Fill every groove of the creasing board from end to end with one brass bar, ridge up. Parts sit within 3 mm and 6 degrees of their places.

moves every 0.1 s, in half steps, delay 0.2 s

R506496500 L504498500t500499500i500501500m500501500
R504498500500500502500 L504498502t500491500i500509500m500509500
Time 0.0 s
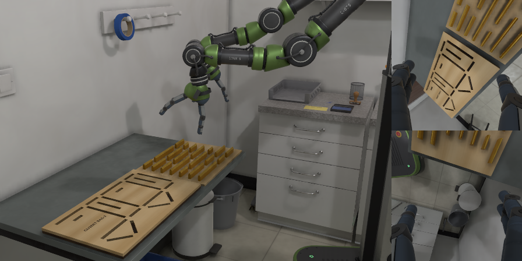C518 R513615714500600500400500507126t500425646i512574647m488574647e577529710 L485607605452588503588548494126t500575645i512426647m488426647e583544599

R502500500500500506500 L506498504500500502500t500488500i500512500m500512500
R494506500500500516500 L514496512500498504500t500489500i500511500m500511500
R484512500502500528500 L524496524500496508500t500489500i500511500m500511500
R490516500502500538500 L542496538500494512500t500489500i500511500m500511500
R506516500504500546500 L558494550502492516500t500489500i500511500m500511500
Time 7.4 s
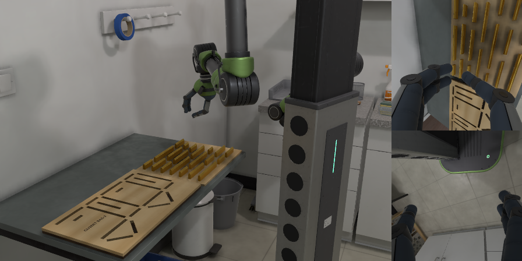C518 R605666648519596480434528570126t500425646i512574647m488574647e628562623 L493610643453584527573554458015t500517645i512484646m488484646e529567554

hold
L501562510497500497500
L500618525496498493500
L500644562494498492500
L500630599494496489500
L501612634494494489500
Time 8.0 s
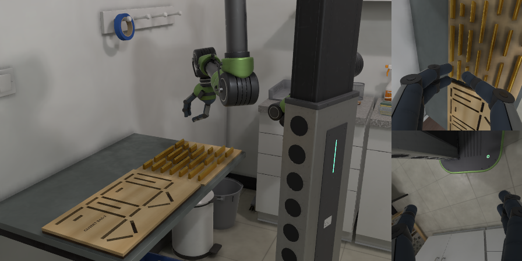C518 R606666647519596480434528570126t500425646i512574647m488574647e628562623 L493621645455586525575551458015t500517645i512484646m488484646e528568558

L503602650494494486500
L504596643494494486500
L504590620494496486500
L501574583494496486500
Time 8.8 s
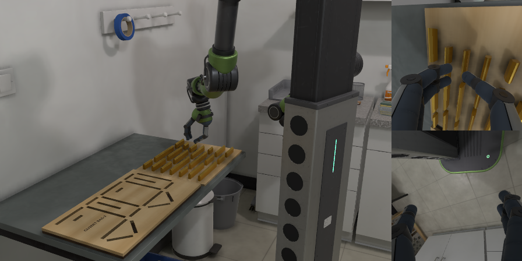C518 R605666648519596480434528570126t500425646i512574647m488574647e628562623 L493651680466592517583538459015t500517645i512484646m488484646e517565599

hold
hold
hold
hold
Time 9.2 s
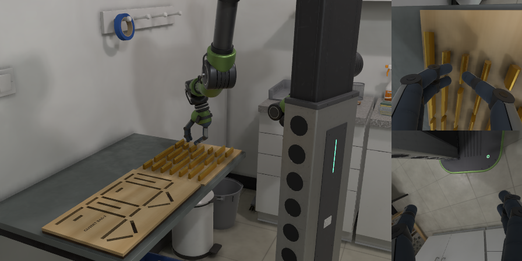C518 R605666648519596480434528570126t500425646i512574647m488574647e628562623 L493653680467593516584536459015t500517645i512484646m488484646e517565600

hold
L501498496
hold
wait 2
L499508499493500487500
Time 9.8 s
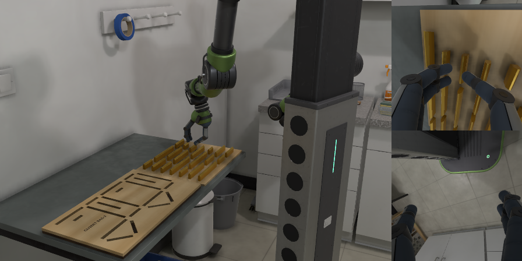C518 R605666648519596480434528570126t500425646i512574647m488574647e628562623 L493652680467593516584536459015t500517645i512484646m488484646e517565599

L497520500486500475500
L496528501482498462500
L497530503480498460500
L497524500486498469500t500496498i500503499m500503499
L499516499t500497500i500503500m500503500
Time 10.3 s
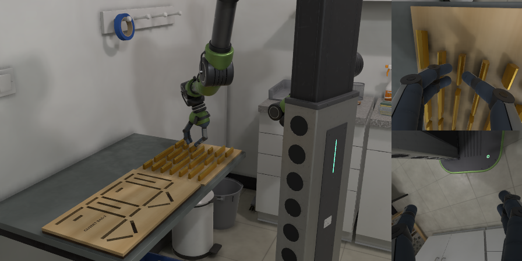C518 R606666648519596480434528570126t500425646i512574647m488574647e628562623 L493656680480598509588522457015t500517645i512484646m488484646e511561610

L500510497497500494500t500496500i500504500m500504500
Li500504501m500504501
Lt500496500i500504500m500504500
Lt500500501i500501500m500501500
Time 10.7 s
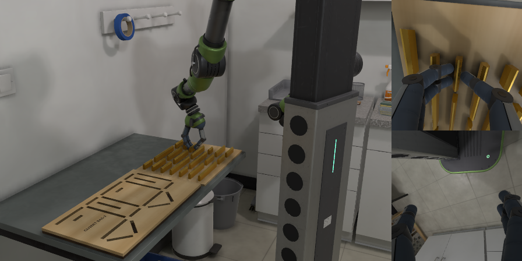C518 R605666648519596480434528570126t500425646i512574647m488574647e628562623 L493659680491599504590510457009t500514645i512487646m488487646e508558615

Lt500489495i500509496m500509496
L501498499t500479489i500517492m500517492
L501490499t500472482i500522488m500522488
L501480499t500474484
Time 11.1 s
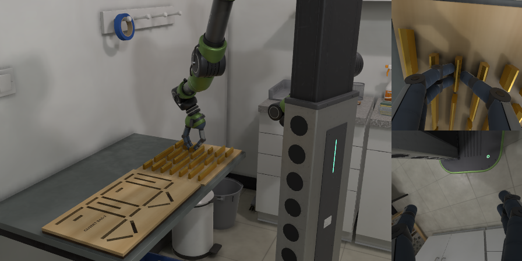C518 R605666648519596480434528570126t500425646i512574647m488574647e628562623 L493659680490599504589511456005t500512645i512489646m488489646e508558616

L501458496i500523489m500523489
L499442490
L492444466
L480456438
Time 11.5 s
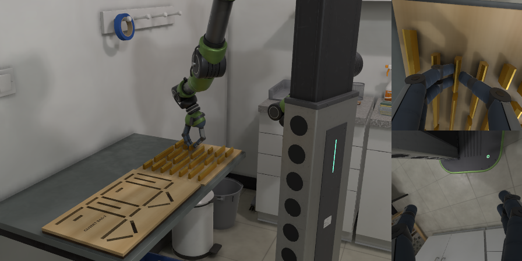C518 R605666648519596480434528570126t500425646i512574647m488574647e628562623 L493655680490599504589511456003t500510644i512490646m488490646e510560612

L469476398
L459488366
L453496343
L451498332
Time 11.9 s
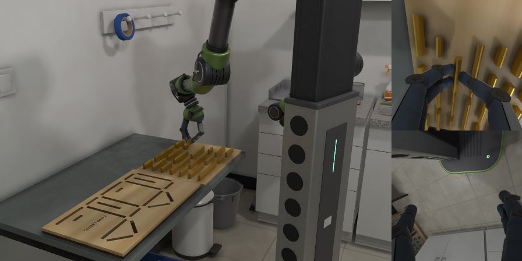C518 R605666648519596480434528570126t500425646i512574647m488574647e628562623 L490649670490599505589511456003t500510644i512490646m488490646e513565597

L449498330
L449498330
L449498330501502504500
L451500329503502508500
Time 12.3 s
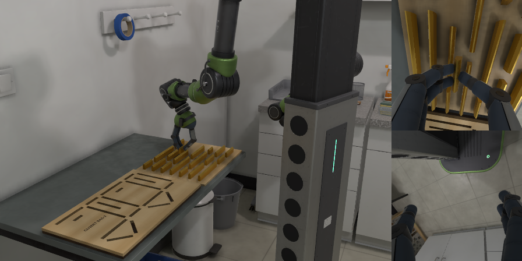C518 R605666648519596480434528570126t500425646i512574647m488574647e628562623 L482649643491599505589511457003t500510644i512490646m488490646e520569578

L451500329
L451500329501500507500
L451500329
L449500327499500501500
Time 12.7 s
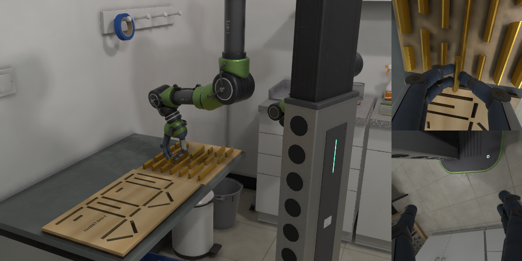C518 R605666648519596480434528570126t500425646i512574647m488574647e628562623 L473649616488599507589514456003t500510644i512490646m488490646e531569568

L448500329496500499500
L448500329494500497500
L448500329493500496500t500476486i500523488m500523488
L448500329494502494500
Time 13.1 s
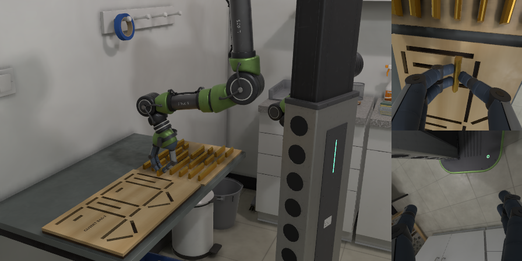C518 R605666647519596480434528570126t500425646i512574647m488574647e628562623 L465648589488599508589514456003t500510644i512490646m488490646e536568571

L446500330
L448504334
L455510350496500499500
L462516374
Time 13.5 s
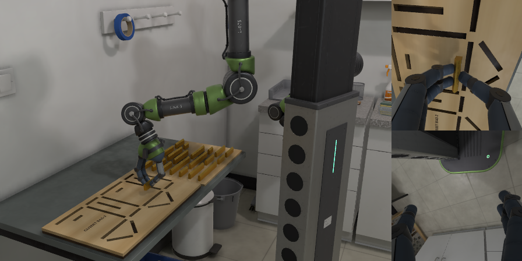C518 R605666648519596480434528570126t500425646i512574647m488574647e628562623 L457649562490599507589512456003t500510644i512490646m488490646e528569574

L473516411
L482512445
L490506473
hold
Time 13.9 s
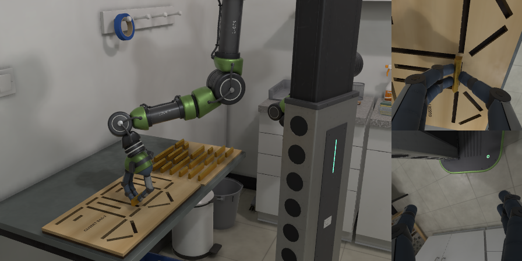C518 R605666647519596480434528570126t500425646i512574647m488574647e628562623 L451651543491599506589511456003t500510644i512490646m488490646e519569572

L499500496
hold
hold
hold
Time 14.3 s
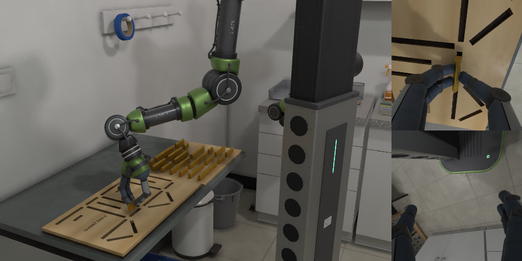C518 R605666647519596480434528570126t500425646i512574647m488574647e628562623 L450652540491599505589510456003t500510644i512490646m488490646e518569571

hold
hold
L501498501
L501498504
hold
L501498501
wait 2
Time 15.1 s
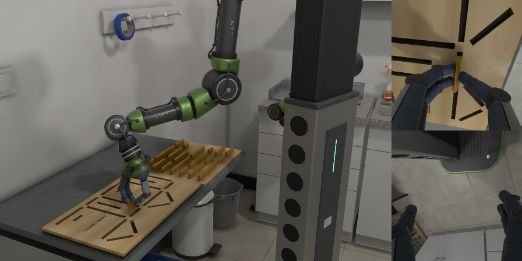C518 R605666647519596480434528570126t500425646i512574647m488574647e628562623 L450652541491599505589510456003t500510644i512490646m488490646e518569571

L501504501500500503500
L501512501501500504500
L503518503503500506500t500476487i500524487m500524487
L501520501
L501520501
L501518501
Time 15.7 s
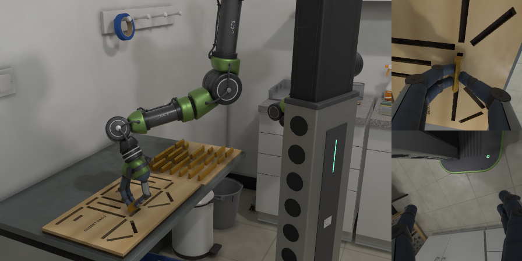C518 R605666647519596480434528570126t500425646i512574647m488574647e628562623 L450654541489599506589512456003t500510644i512490646m488490646e518569572

L501514501
L503512500
hold
hold
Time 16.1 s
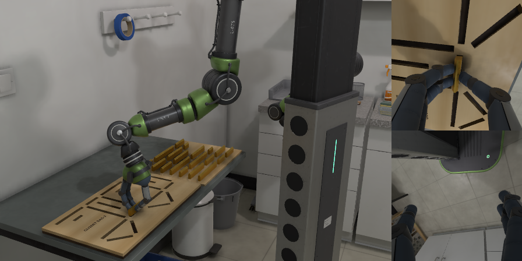C518 R605666647519596480434528570126t500425646i512574647m488574647e628562623 L450657541488599506589513456003t500510644i512490646m488490646e517569571

hold
hold
Lt500487495i500513495m500512495
L501496501t500501500i500501500m500501500
L501492501t500501500i500499500m500499500
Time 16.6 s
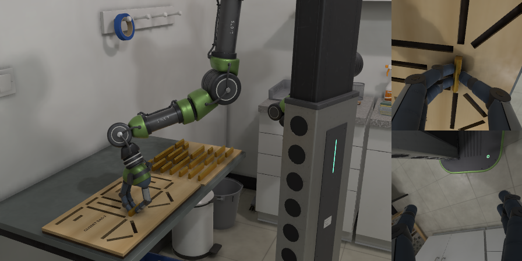C518 R605666647519596480434528570126t500425646i512574647m488574647e628562623 L450658541488599506589513456003t500510644i512490646m488490646e517569571

L501486501t500502500i500497500m500497500
L501472501t500501499
L503462506
L514464528t500502500i500497500m500497500
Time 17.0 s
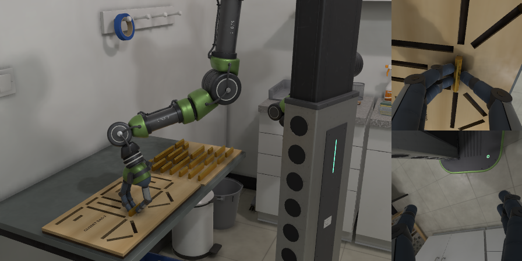C518 R605666647519596480434528570126t500425646i512574647m488574647e628562623 L450656541488599506589513456009t500513645i512488647m488488647e518569571

L525472557t500502501
L544484595t500502501
L559492625t500502501
L572498643
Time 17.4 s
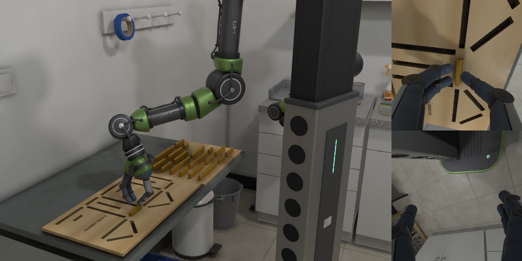C518 R605666647519596480434528570126t500425646i512574647m488574647e628562623 L452651546488599506589513456013t500515645i512485647m488485646e524569574

L580498651500500497500
L585500653
L589500651
L592500649
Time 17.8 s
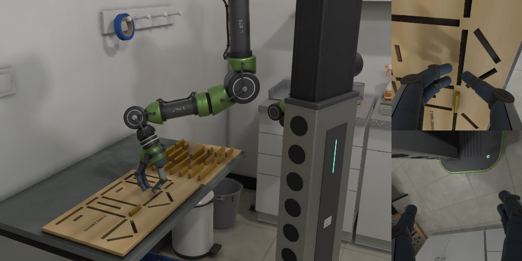C518 R605666648519596480434528570126t500425646i512574647m488574647e628562623 L463651569489599505589512456015t500517645i512484647m488484647e538568573

L595500649
L597500646
L602500644
L605500642503500497500
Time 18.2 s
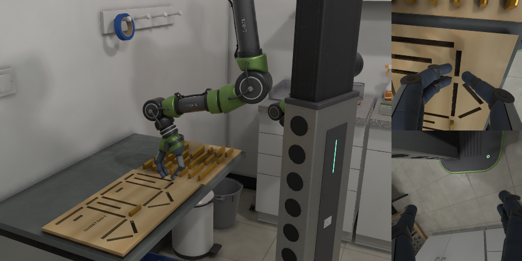C518 R605666648519596480434528570126t500425646i512574647m488574647e628562623 L477651593489599504589512455015t500517645i512484647m488484647e542567563

L607500642
L610500639
L613500639
L616500633
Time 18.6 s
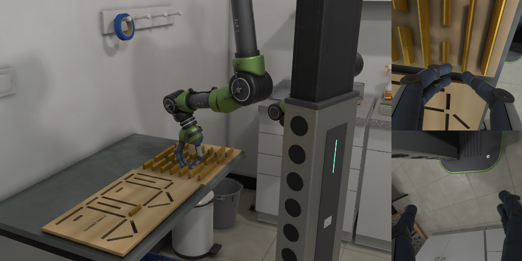C518 R605666647519596480434528570126t500425646i512574647m488574647e628562623 L494651616489599504589512455015t500517645i512484647m488484647e535567558

L614500629501500496500
L606504615
L590508596
L564508567
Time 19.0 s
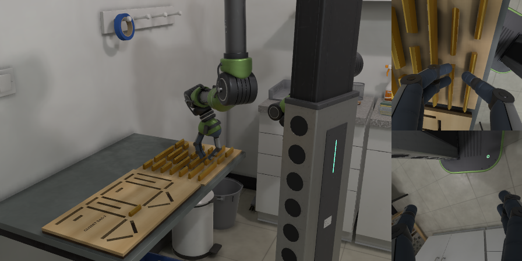C518 R605666648519596480434528570126t500425646i512574647m488574647e628562623 L511651637489599504589512455015t500517645i512484647m488484647e526569565

L541506541
hold
hold
hold
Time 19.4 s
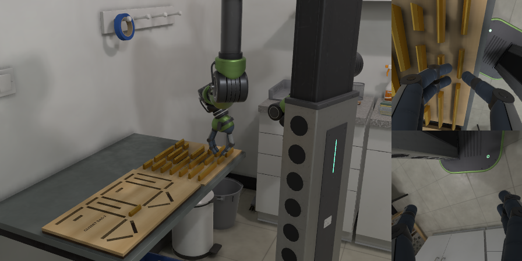C518 R605666648519596480434528570126t500425646i512574647m488574647e628562623 L522652648490599504589511455015t500517645i512484647m488484647e524569572

hold
L500510500
L500522500500498500500
L500532500
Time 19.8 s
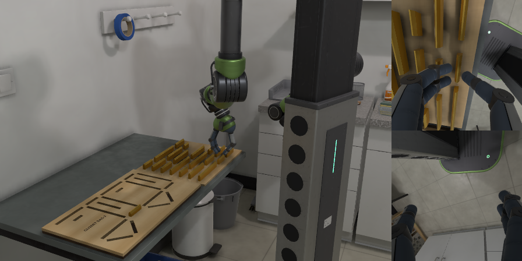C518 R605666648519596480434528570126t500425646i512574647m488574647e628562623 L522652648491599505589511455015t500517645i512484647m488484647e524569572

L499534499
L500528500t500496499i500503499m500503499
L499522499t500497500i500503500m500503500
Lt500496500i500505500m500504500
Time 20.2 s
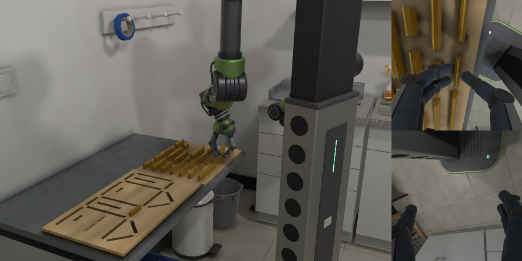C518 R605666648519596480434528570126t500425646i512574647m488574647e628562623 L522657648491599504589510456015t500517645i512484647m488484646e523569574

Lt500496500m500504500
Lt500496500i500505500m500504500
Lt500499500i500502500m500501500
Lt500488494i500510496m500509496
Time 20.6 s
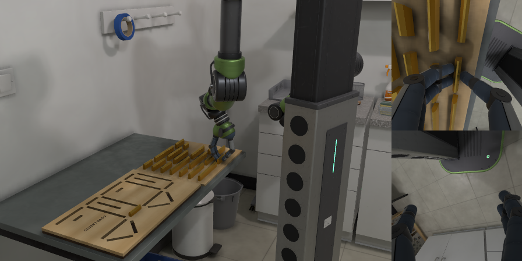C518 R605666648519596480434528570126t500425646i512574647m488574647e628562623 L522659648491599505589511456007t500512646i512488647m488488647e523569575

L501500499t500478487i500518491m500517491
L501494499t500473483i500523488m500522489
L501482499
L500460497t500475485i500523488m500522489
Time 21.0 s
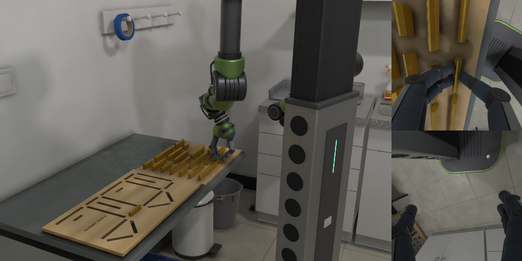C518 R605666648519596480434528570126t500425646i512574647m488574647e628562623 L522659648491599505589511456003t500510644i512489646m488489646e523569575

L496442493
L483444477
L466456458
L443474429
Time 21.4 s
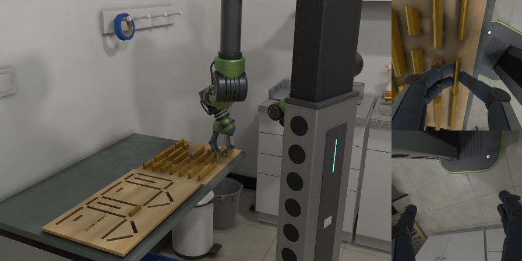C518 R605666648519596480434528570126t500425646i512574647m488574647e628562623 L521652647491599505589511456003t500510644i512489646m488489646e524569571

L424488407
L411496391
L405498383
L403498380
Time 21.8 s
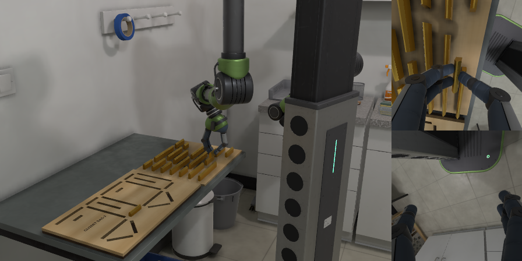C518 R605666648519596480434528570126t500425646i512574647m488574647e628562623 L511649635491599505589510456003t500510644i512489646m488489646e528568561

L404500378
L404500378
L405500380499500504500
L405500380500500506500
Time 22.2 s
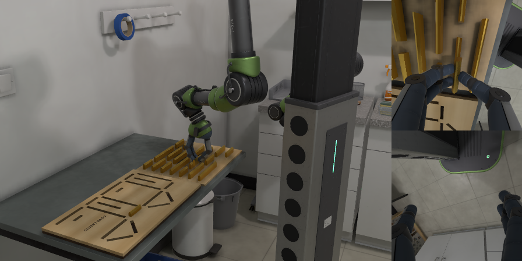C518 R605666647519596480434528570126t500425646i512574647m488574647e628562623 L495649615491599505589510456003t500510644i512489646m488489646e537567557

L408504383t500476487
L417510394499500501500
L431516411496500499500
L451516436
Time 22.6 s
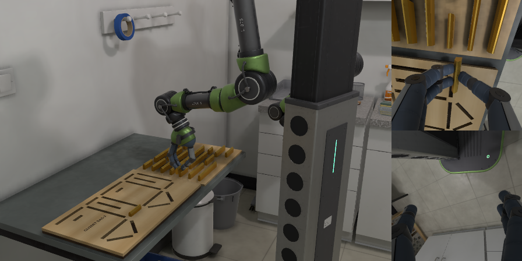C518 R605666648519596480434528570126t500425646i512574647m488574647e628562623 L480649597490599507589512457003t500510644i512489646m488489646e543566563

L468512462
L483508480
hold
hold
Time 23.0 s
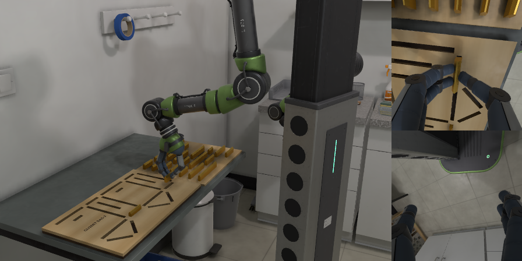C518 R605666648519596480434528570126t500425646i512574647m488574647e628562623 L474651589491599505589510456003t500510644i512489646m488489646e540567568

hold
hold
L501506499500500503500
L503512500501498504500i500524487
L503518500
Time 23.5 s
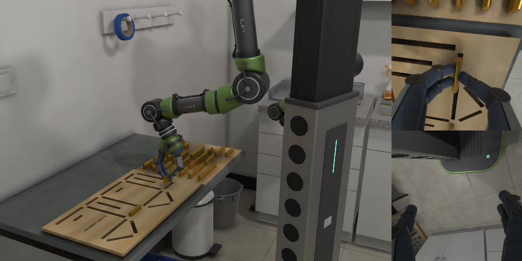C518 R605666648519596480434528570126t500425646i512574647m488574647e628562623 L473652588490599505589511456003t500510644i512489646m488489646e540567568

L503522500501498504500
L503522500
L503520500501500501500
L500516500
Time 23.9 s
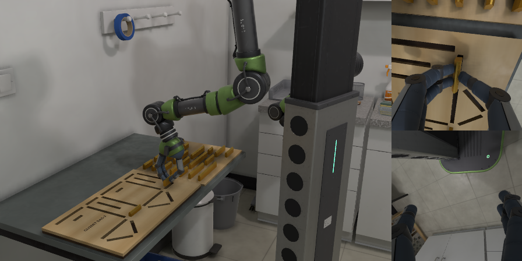C518 R605666648519596480434528570126t500425646i512574647m488574647e628562623 L473655588488599505589513457003t500510644i512490646m488489646e541567568

L500510500
L500506500
hold
hold
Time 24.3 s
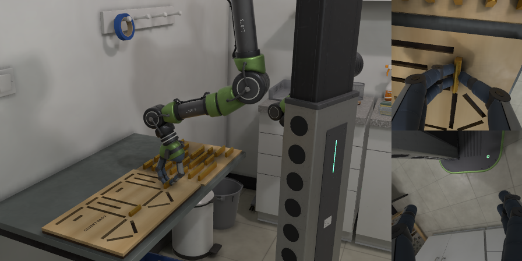C518 R605666648519596480434528570126t500425646i512574647m488574647e628562623 L474658589488599506589513457003t500510644i512490646m488489646e540567568

hold
Lt500487494i500513494m500512495
L501498499t500499500i500501500m500501500
L501492499t500501500i500499500m500499500
L501486499t500502500i500497500m500497500
L501472501t500502499
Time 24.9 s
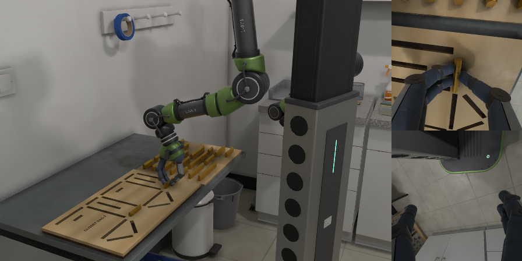C518 R605666648519596480434528570126t500425646i512574647m488574647e628562623 L474658589488599506589513457006t500512645i512489647m488488646e540567568

L504462507
L516464524t500502500i500498500m500498500
L531474548t500502501i500498500
L552486581t500502501i500498500
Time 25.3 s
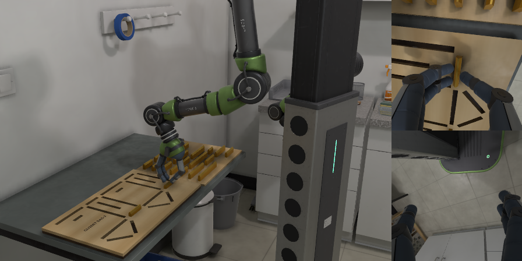C518 R605666648519596480434528570126t500425646i512574647m488574647e628562623 L474653589488599506589513457010t500514644i512486647m488486646e542567567

L569492609500500497500t500502501
L582496627
L588498636500502497500
L590500639500502497500
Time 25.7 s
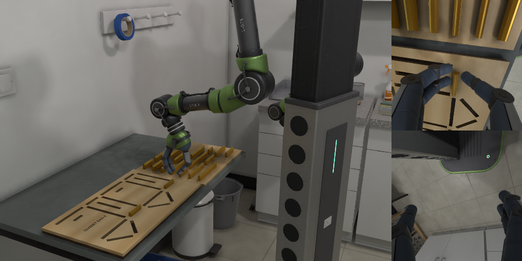C518 R605666647519596480434528570126t500425646i512574647m488574647e628562623 L482651602488599505589513457014t500516645i512484647m488485646e540567561

L590500639t500501500
L590500639501500496500
L588502636
L580504623501500496500
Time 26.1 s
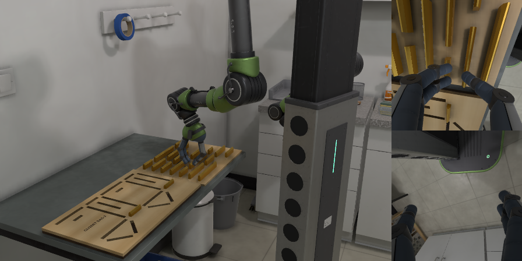C518 R605666648519596480434528570126t500425646i512574647m488574647e628562623 L496651624488599504589512456015t500517645i512484647m488485646e530568562

L566508603
L548508571
L530506544
L516504521
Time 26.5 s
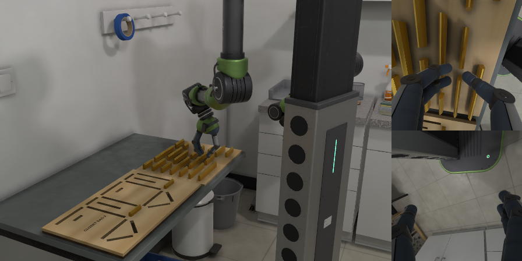C518 R605666648519596480434528570126t500425646i512574647m488574647e628562623 L508652643489599504589511456015t500517645i512484647m488485646e524569572

hold
hold
hold
hold
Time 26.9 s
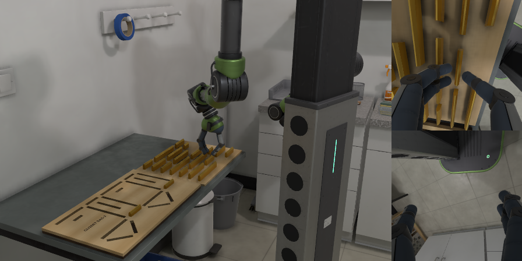C518 R605666648519596480434528570126t500425646i512574647m488574647e628562623 L511652647490599504589511456015t500517645i512484647m488485646e523569574

L500510500
L499520499
L499530499
L499534499t500498500i500502500m500501500
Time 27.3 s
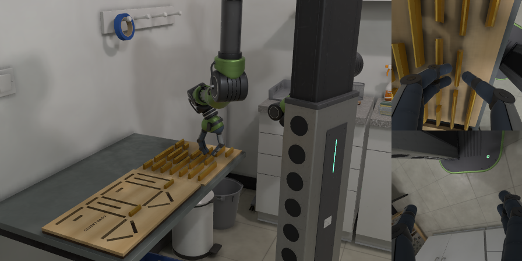C518 R605666648519596480434528570126t500425646i512574647m488574647e628562623 L511654647490599505589511456015t500517645i512484647m488485646e523569574

L500530497t500496499i500504499m500503499
L501520499t500498500i500503500m500503500
L500512500t500496500i500505500m500504500
Lt500497501m500503501
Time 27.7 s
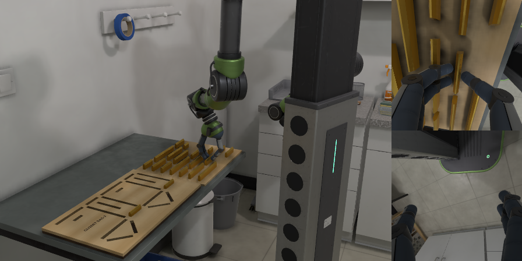C518 R605666648519596480434528570126t500425646i512574647m488574647e628562623 L510659647490599505589511456010t500515645i512487646m488487646e523569576

Lt500496500i500505500m500504500
Lt500499499i500502499m500501499
Lt500488494i500510496m500509496
L501498499t500478487i500518491m500517491
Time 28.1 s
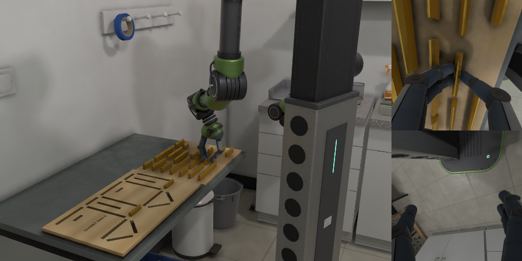C518 R605666648519596480434528570126t500425646i512574647m488574647e628562623 L510659647490599505589511456007t500513646i512489647m488488647e523569576

L501490499t500473484i500522489m500522489
L501480499i500522488
L499460499t500475486
L494442494
